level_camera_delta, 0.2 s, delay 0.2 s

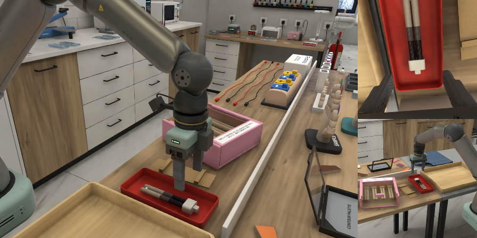R 34 364 499, 2 100 -1, 51 0 86, 70. Camera 1283, 1 42 91, 100 -3 0

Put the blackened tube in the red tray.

R501469499500500500499
